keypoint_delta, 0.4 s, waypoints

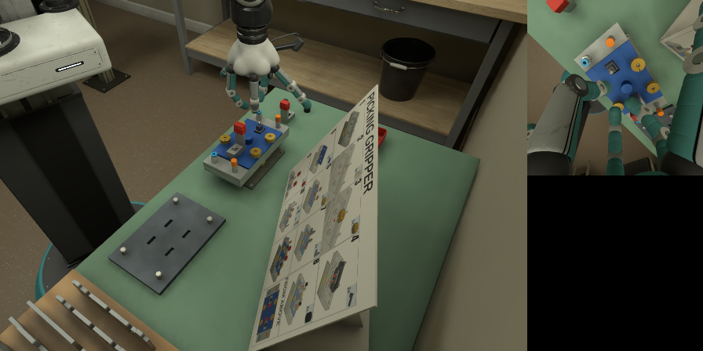R -29 479 674, -1 100 1, -56 0 -83, 26, tips 0 -21 146, 113 -37 129, 13 17 147, -12 17 146, -113 -37 129. Base. Camera 636, -1 73 68, 100 2 0

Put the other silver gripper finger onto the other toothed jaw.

R572569619507500503501500497t500500500i500500500m500499500r501499500l499499499 B500500500
